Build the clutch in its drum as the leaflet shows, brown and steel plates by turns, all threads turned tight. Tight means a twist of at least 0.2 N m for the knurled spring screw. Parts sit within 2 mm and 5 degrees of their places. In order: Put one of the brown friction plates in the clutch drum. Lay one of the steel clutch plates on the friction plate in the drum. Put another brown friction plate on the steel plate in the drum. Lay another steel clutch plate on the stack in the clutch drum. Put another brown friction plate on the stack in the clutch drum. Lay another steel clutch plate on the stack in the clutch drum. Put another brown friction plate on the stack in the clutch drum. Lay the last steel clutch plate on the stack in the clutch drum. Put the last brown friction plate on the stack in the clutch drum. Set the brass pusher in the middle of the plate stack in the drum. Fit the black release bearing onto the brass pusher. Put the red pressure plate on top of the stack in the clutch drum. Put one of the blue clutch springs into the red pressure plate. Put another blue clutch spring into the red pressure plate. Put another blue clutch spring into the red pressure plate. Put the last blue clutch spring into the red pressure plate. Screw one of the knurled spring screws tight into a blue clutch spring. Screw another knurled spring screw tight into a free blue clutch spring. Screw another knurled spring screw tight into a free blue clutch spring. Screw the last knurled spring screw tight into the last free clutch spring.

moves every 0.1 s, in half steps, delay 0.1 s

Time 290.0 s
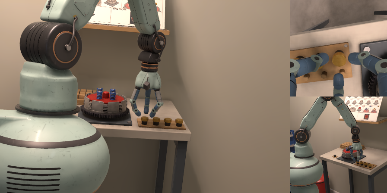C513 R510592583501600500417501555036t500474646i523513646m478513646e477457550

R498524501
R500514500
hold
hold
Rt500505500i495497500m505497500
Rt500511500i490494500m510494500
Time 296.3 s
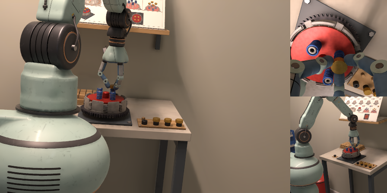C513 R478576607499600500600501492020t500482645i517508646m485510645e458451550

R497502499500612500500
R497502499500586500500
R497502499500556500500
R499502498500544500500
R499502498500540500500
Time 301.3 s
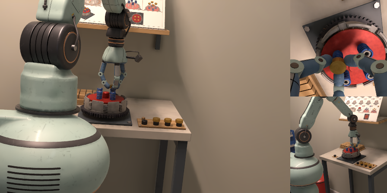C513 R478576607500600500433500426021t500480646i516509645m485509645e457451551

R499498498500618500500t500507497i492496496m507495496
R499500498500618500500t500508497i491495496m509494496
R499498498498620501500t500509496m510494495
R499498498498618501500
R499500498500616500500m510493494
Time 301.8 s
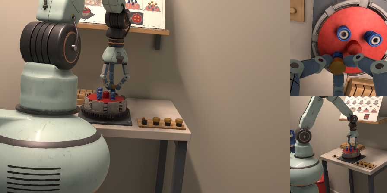C513 R478576607500600500406500534021t500480646i515508645m485509645e457451551

R498500496500618500500
R498498496498618501500
R498498496498620501500
R498500496500616500500
R498500496500620500500
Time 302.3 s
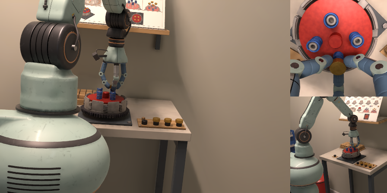C513 R478576607500600500487500599021t500481645i515509645m484509645e458451551

R497498497498618501500
R497498497498618501500
R497500497500618500500t500506497i492493495m511490493
R497500497500618500500
R497500497498618501500
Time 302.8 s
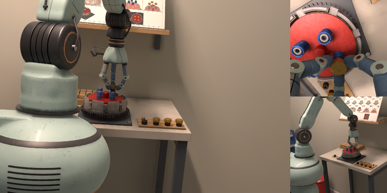C513 R478576607500600500577500564021t500482645i515510645m485510645e457451551

R497500497498618501500
R497498497500616500500t500506498i490493495m509490494
R495498498500618500500
R496500500500618500500
R496500500498618501500
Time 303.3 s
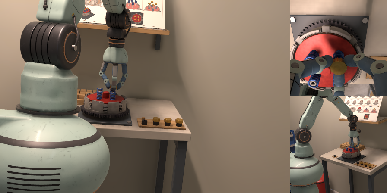C513 R478576607500600500587500450021t500481645i516509645m485510645e458451550

R496500500498618501500
R497500499499618498500
R497500499499612498500i488495494m508491495
R498500501500568500500
R498500501
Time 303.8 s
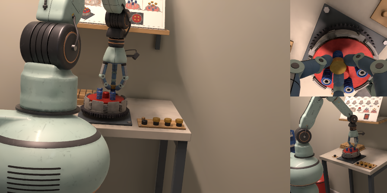C513 R478576606500600500496500400020t500480646i516508645m485508645e457451551

R498500501500504500500
hold
hold
R498494501500490500500t500506497i492497496m506494496
R498488501500476500500t500502499i497499499m502498499
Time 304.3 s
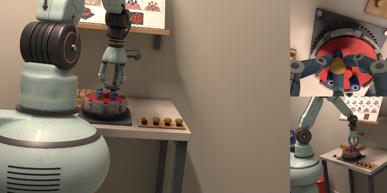C513 R478576606500600500485500401020t500480646i516508645m485508645e457451551

R498484501500438500500t500499500i501500500m499501500
R498482501500402500500t500497500i503501500m498502500
R500488500500384500500t500495500i504501500m496503500
R500498500501382502500t500496500
R500502500501380502500t500497500i503502500m496503501
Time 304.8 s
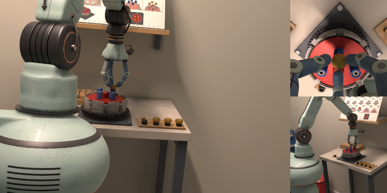C513 R478573606500600500548500412027t500477646i519510646m483509645e457450549

R500500500500382500500i503502500m496503501
R500500500500380500500t500499500
R500500500500382500500t500499501i502502501m498502501
R500500500500380500500i501501501
R500500500500380500500
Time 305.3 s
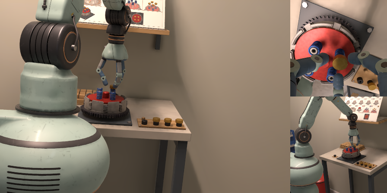C513 R478573607500600500600500504036t500474646i523513646m478512646e457450549

R500500500500380500500
R500500500500382500500
R500500500501380502500
R500500500501382502500
R500500500500382500500
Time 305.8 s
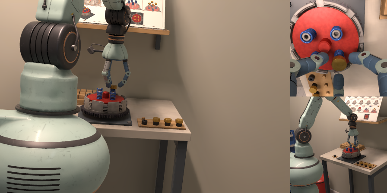C513 R478573607500600500539500592038t500473647i523513647m477513647e457450549

R500500500500382500500
R500500500500382500500
R500500500500380500500
R500500500500380500500
R500500500500380500500t500501500i499500500m501500500
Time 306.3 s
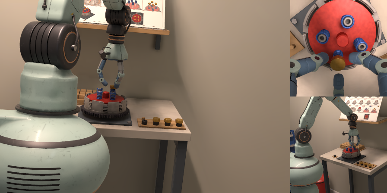C513 R478573607499600500435500576038t500473647i523513647m477513647e457450549

R500500500500382500500t500505498i495497498m505497498
R500502500500382500500t500501500i499500500m500499500
R500506500501380502500i499500500m500500501
R500510500501382502500t500499501m499501501
R500512500502380499500
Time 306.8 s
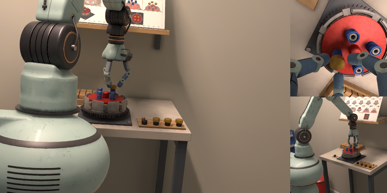C513 R478574606499600499403499476033t500475647i521513646m479512646e457451549

R500512500502390499500t500506500i496497500m505497500
R500508500500430500500t500503499i499499500m502499499
R500504500t500506498i494496498m507496497
R500502500500498500500t500501500i496498500m504497500
R499500498500506500500t500499501m502498501
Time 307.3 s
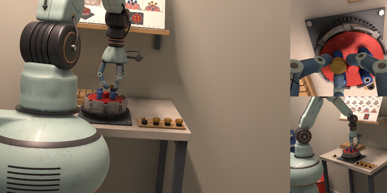C513 R478576607500600499446499416028t500478646i519511646m481511646e457451551

R499500498500512500500i502501501m499500501
R500500500500526500500t500504498i497498498m503499498
R500500500500562500500t500509496i491495495m508496495
R500500500500598500500t500510496i489494495m510495495
R500500500500614500500t500507497i492496496m507495496
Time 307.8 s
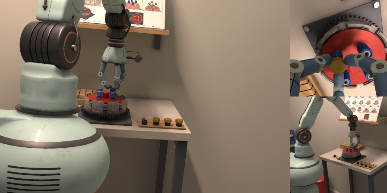C513 R478576607500600500427499432022t500479646i516509646m485509645e457451551

R499500498500620500500t500508497i491495496m508494496
R499500498500618500500t500509496i490494495m509494495
R499500498498620501500t500510496i490494495m510494495
R499500498498618501500
R499500498498618501500
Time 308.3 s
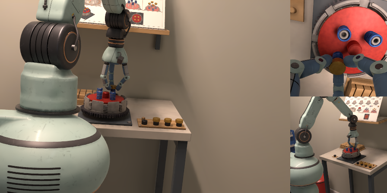C513 R478577607499600500406500533020t500480646i515509645m485508645e457451551

R498500496500618500500
R498500496499620498500
R498500496498618501500t500509496m511493494
R498500496498618501500
R497500497498620501500
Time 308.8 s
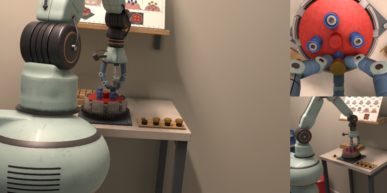C513 R478577607500600500487500599020t500481646i514510645m485509645e458452551

R497500497500620500500
R497500497500620500500
R497500497500618500500
R497500497498618501500
R497500497498618501500
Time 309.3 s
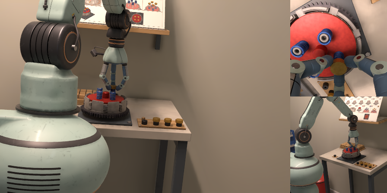C513 R478577607500600500583500555020t500482645i515510645m485510645e458451551

R497500497500618500500
R497500497500618500500t500507497i489492494m510491494
R496500500500618500500
R496500500498620501500
R497500499500620500500
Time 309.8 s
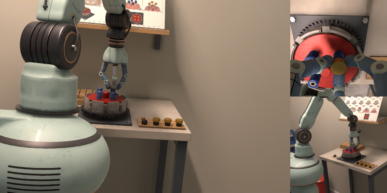C513 R478577607500600500592500461020t500482646i516510646m486510645e458451551

R497500499500620500500
R496500500500618500500
R498500501498610501500
R498500501498570501500i487494494m508492495
R498500501500524500500
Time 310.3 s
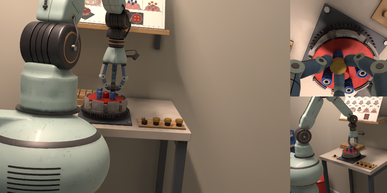C513 R478577606499600500496500400020t500481646i516509645m486509645e458452551

hold
hold
R498494501500492500500t500506497i491496496m507494496
R498488501500476500500t500502499i497499499m502498499
R498482501500438500500t500499500i501500500m499501500
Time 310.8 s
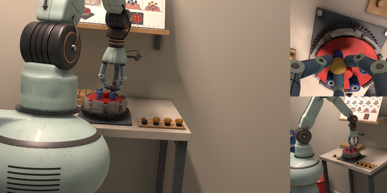C513 R478577606499600500486500401020t500481646i516509645m486509645e458451551

R498480501500400500500t500497500i503501500m498502500
R500488500500384500500t500495500i504501500m496503500
R500498500500382500500t500495500i505502500m494504501
R500500500501380502500t500496500m494503501
R500500500501380502500
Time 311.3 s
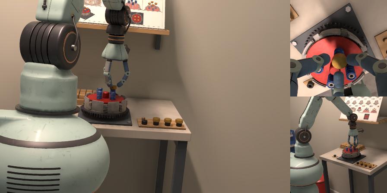C513 R478573607500600499567500425031t500475646i520512646m481511645e457450549

R500500500500380500500m497501501
R500500500500380500500i501501500
R500500500501380502500
R500500500501380502500
R500500500500384500500
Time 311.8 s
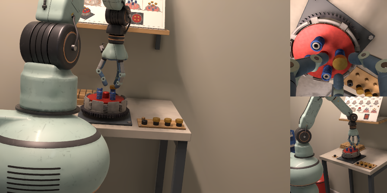C513 R478573607499600500596501528037t500473646i523513646m477513647e457450549

R500500500500380500500
R500500500500380500500
R500500500500380500500
R500500500501382502500
R500500500501380502500
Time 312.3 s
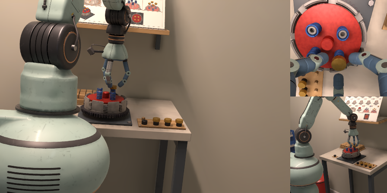C513 R478573607500600499518501598037t500473646i523514646m477513647e457450549

R500500500500380500500
R500500500500382500500
R500500500500382500500
R500500500502380499500m501500499
R500500500502380499500t500503499i496497499m505497498
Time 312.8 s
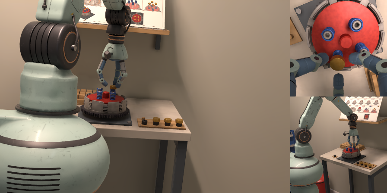C513 R478573606500600499420500560037t500473646i523514646m477513647e457450549

R500502500500380500500t500502500i499499500m501500500
R500506500500380500500t500503500i496498499m504498499
R500510500500382500500t500498501i501501501m498501501
R500512500500382500500t500503500i495497499m504497499
R500514500500390500500t500505501i497498501m503498501
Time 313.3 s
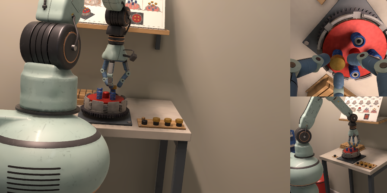C513 R478575607500600500411500454032t500476646i520512646m480512646e457451550

R500510500500430500500t500503500i500499500m501500500
Rt500504498i495497498m505497498
Rt500507496i490494495m510494495
R499500498500504500500t500510496i487493494m512493494
R500500500500512500500t500507497i491495496m507496497
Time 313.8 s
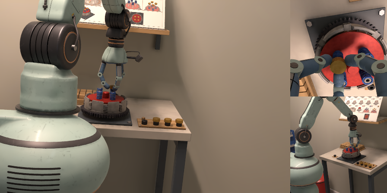C513 R478577607500600499446500416022t500480645i516509645m485509645e457452551

R500498500500526500500t500505498i494497497m505498498
R500498500500562500500t500505498
R499500498500598500500m505497498
R499500498500616500500t500506498i493496497
R499500498500620500500t500507497i492496496m507495496
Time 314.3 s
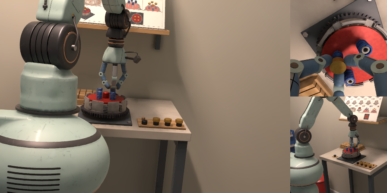C513 R478577607500600500415500447021t500480646i516509645m485509645e457451551

R499500498500620500500t500509497i491495496m509495496
R499500498498618501500t500509496i490495495m509495495
R499500498498618501500m510495495
R498500496498618501500i491494496
R498500496500618500500
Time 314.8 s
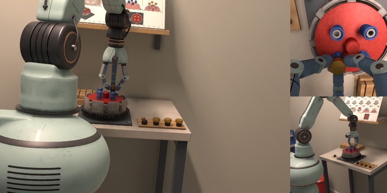C513 R478577607500600500415500553020t500480646i515509645m485508645e458452551

R498500496500618500500
R498500496498620501500
R498500496498620501500
R497500497498620501500m510492494
R497500497500620500500
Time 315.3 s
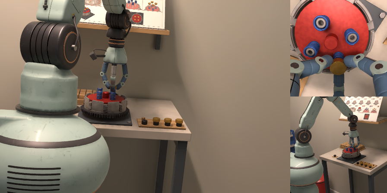C513 R478577607500600500509500600020t500481645i515509645m485510645e458452551

R497500497500620500500
R497500497498620501500
R497500497498618501500
R497500497498618501500
R497500497500618500500
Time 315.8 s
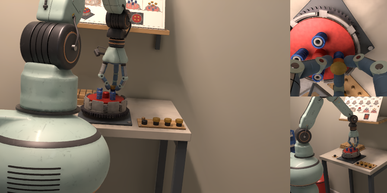C513 R478577607500600500594501535020t500482645i515510645m485510645e458452551

R497500497500620500500
R495500498500618500500
R496500500498620501500t500506498i490493494m509491495
R497500499498620501500
R497500499500618500500
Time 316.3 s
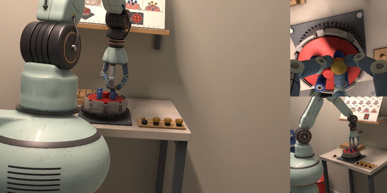C513 R478577607499600500574500432020t500481645i516509646m486510645e458452551

R496500500499616498500
R496500502498610501500
R498500501500570500500t500508496i488495494m507492495
R498500501500526500500
hold
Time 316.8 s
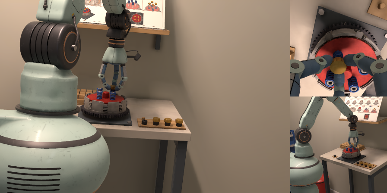C513 R478577606500600500487500401020t500480646i516508645m486509645e458452551

R498500501500500500500
hold
hold
R498492501500492500500t500506498i491497497m505493497
R498482501500476500500t500502499i497499499m502498499
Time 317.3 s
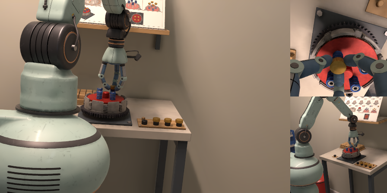C513 R478577606500600500486500401020t500480645i516508645m486509645e458452551

R498478501500438500500t500499500i501500500m499501500
R498480501500400500500t500497500i503501500m498503500
R500490500500384500500t500495500i504501499m496504500
R500498500500380500500i504503500m495503501
R500500500500380500500t500497500i504503500m495503501
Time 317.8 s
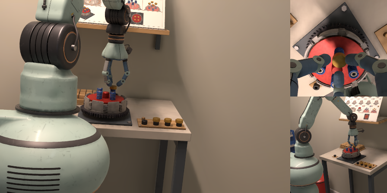C513 R478573607500600500558500418028t500476646i519510645m483511645e457450549

R500500500500380500500t500498501i503503501m495502501
R500500500500380500500t500498501
R500500500498382501500m498501501
R500500500499380503500m499501501
R500502500501380502500
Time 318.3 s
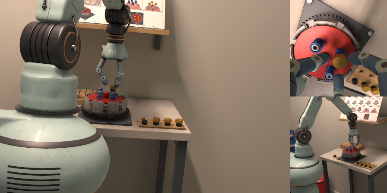C513 R478573607500600499600500505036t500473646i523513646m478513646e457450549

R501500502500380500500
R500500500500382500500
R500500500500380500500
R500500500501384502500
R500500500501382502500
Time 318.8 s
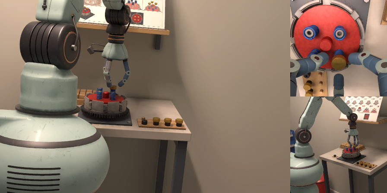C513 R478573607500600500529500596037t500473647i523513646m477514647e457450549

R500500500500380500500
R500500500500380500500
R500500500500382500500
R500500500500382500500
R500500500500380500500t500501500m501499500
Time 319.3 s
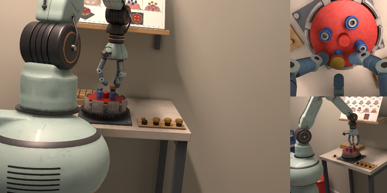C513 R478573607500600500427500568037t500473647i523513646m477514647e457450549

R500500500500380500500t500504499i496498499m505497498
R500500500500382500500t500501500i501500500m501499500
R500504500500382500500t500504499i495497499m505497498
R500510500501382502500t500499501i500500501m499501501
R500514500501380502500
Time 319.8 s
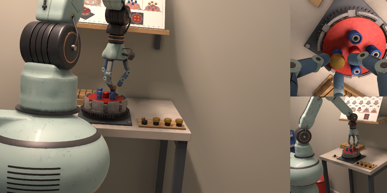C513 R478574607500600499407500464030t500477646i520512646m481511645e457450549

R500514500500388500500i502501501
R500510500500432500500
R500504500500476500500m499500500
hold
hold
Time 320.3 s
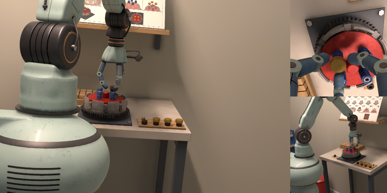C513 R478576607500600499447499415034t500475647i521512647m479513647e457451551

Rt500507500i495497500m505497500
Rt500503499i497498499m503498499
Rt500509496i489494495m511494495
Rt500501500i496498500m504498500
Rt500499500i502501501
Rt500503499i496498499m502499500
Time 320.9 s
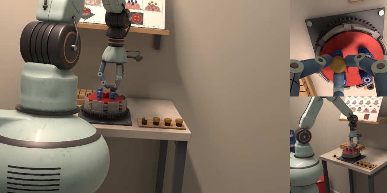C513 R478576607500600499447499415022t500480646i517510645m485509644e457451551

Rt500512495i487492493m512493493
Rt500516492i481489488m517490488
R500500500500504500500
R500498500500528500500t500515493
R500498500500558500500i483490490
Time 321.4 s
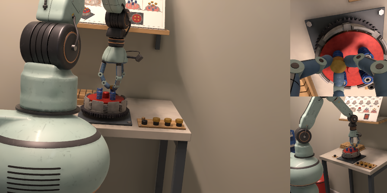C513 R478576607500600499443499418020t500481645i516509645m486508644e457451551

R499498498500586500500
R499498498500606500500
R499498498500614500500t500516492i482489489m517490489
R499498498500616500500t500517491i481488488m518489488
R499498498500616500500
